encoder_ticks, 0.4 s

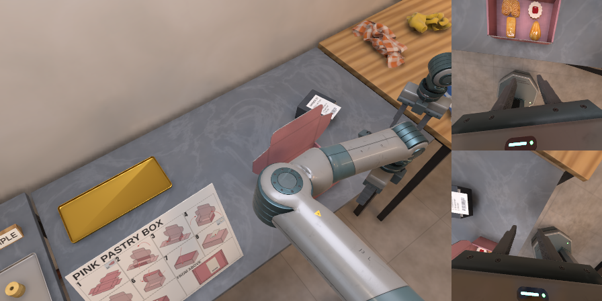R joints 91 47 -100 100 89 -81 -61, 619 -284 185, 0 0 -100, -91 -42 0, 56. L joints 90 15 -97 111 87 -83 118, 495 -17 190, 0 0 -100, 37 -93 0, 56. Torso joints 762. Base. Camera 296 528 1057, 50 -24 -83, -46 -89 -2
3088,2578,910,3184,3062,1129,1349,56,3072,2220,940,3312,3036,1102,3391,56,762,0,0,2048

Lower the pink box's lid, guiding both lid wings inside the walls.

3096,2488,932,3104,3072,1116,1415,56,3098,2314,942,3266,3053,1089,2892,56,762,0,0,2048
